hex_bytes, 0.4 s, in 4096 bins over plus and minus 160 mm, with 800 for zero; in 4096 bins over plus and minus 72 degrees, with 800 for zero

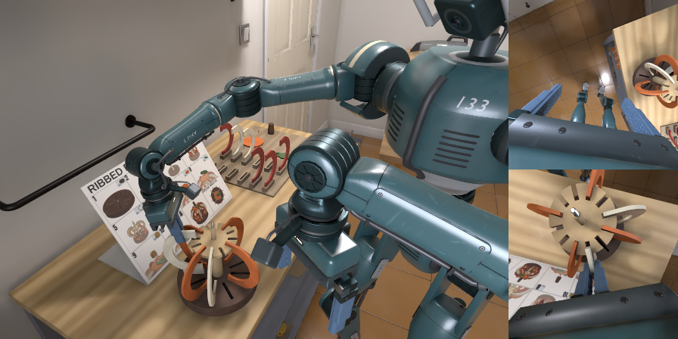R -181 557 573, 22 98 0, -2 0 -100, 6. L 72 393 298, 0 100 0, -49 0 87, 110. Base. Camera 719, 0 54 84, 100 1 0

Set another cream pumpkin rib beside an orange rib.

7E57FC828800800800FFF800800800800800800000800800800
